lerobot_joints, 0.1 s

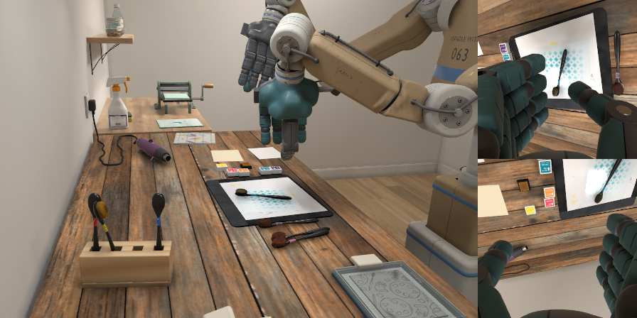R joints 39 39 105 52 -116 -56, 580 -309 279, 31 15 -94, 8 98 18, 128, tips 0 -78 180, 43 76 183, 14 76 183, -14 76 183, -43 76 183. L joints 52 -2 70 35 -116 -69, 577 -21 179, -15 -42 -90, 15 89 -44, 29, tips 0 29 181, 43 -26 184, 14 -26 184, -14 -26 184, -43 -26 184. Torso joints 514. Camera 904 857 433, -23 -92 -30, -97 23 3
{"right_j1.pos": 39.0, "right_j2.pos": 39.0, "right_j3.pos": 105.1, "right_j4.pos": 51.6, "right_j5.pos": -115.9, "right_j6.pos": -56.2, "right_grip.pos": 82, "right_thumb_x.pos": 0.0, "right_thumb_y.pos": -78.4, "right_thumb_z.pos": 180.3, "right_index_x.pos": 42.7, "right_index_y.pos": 75.6, "right_index_z.pos": 183.4, "right_middle_x.pos": 14.2, "right_middle_y.pos": 75.6, "right_middle_z.pos": 183.4, "right_ring_x.pos": -14.2, "right_ring_y.pos": 75.6, "right_ring_z.pos": 183.4, "right_little_x.pos": -42.7, "right_little_y.pos": 75.6, "right_little_z.pos": 183.4, "left_j1.pos": 52.3, "left_j2.pos": -2.1, "left_j3.pos": 70.2, "left_j4.pos": 34.7, "left_j5.pos": -115.9, "left_j6.pos": -69.1, "left_grip.pos": 19, "left_thumb_x.pos": 0.0, "left_thumb_y.pos": 29.2, "left_thumb_z.pos": 180.5, "left_index_x.pos": 42.7, "left_index_y.pos": -26.0, "left_index_z.pos": 183.9, "left_middle_x.pos": 14.2, "left_middle_y.pos": -26.0, "left_middle_z.pos": 183.9, "left_ring_x.pos": -14.2, "left_ring_y.pos": -26.0, "left_ring_z.pos": 183.9, "left_little_x.pos": -42.7, "left_little_y.pos": -26.0, "left_little_z.pos": 183.9, "t1.pos": 514.1}

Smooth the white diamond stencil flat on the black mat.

{"right_j1.pos": 39.0, "right_j2.pos": 39.0, "right_j3.pos": 105.1, "right_j4.pos": 51.6, "right_j5.pos": -115.9, "right_j6.pos": -56.3, "right_grip.pos": 82, "right_thumb_x.pos": 0.0, "right_thumb_y.pos": -78.4, "right_thumb_z.pos": 180.2, "right_index_x.pos": 42.7, "right_index_y.pos": 74.8, "right_index_z.pos": 183.5, "right_middle_x.pos": 14.2, "right_middle_y.pos": 74.8, "right_middle_z.pos": 183.5, "right_ring_x.pos": -14.2, "right_ring_y.pos": 74.8, "right_ring_z.pos": 183.5, "right_little_x.pos": -42.7, "right_little_y.pos": 76.3, "right_little_z.pos": 183.7, "left_j1.pos": 52.2, "left_j2.pos": -2.5, "left_j3.pos": 69.3, "left_j4.pos": 34.1, "left_j5.pos": -115.0, "left_j6.pos": -69.6, "left_grip.pos": 23, "left_thumb_x.pos": 0.0, "left_thumb_y.pos": 34.2, "left_thumb_z.pos": 180.5, "left_index_x.pos": 42.7, "left_index_y.pos": -31.0, "left_index_z.pos": 183.9, "left_middle_x.pos": 14.2, "left_middle_y.pos": -31.0, "left_middle_z.pos": 183.9, "left_ring_x.pos": -14.2, "left_ring_y.pos": -31.0, "left_ring_z.pos": 183.9, "left_little_x.pos": -42.7, "left_little_y.pos": -31.0, "left_little_z.pos": 183.9, "t1.pos": 514.1}
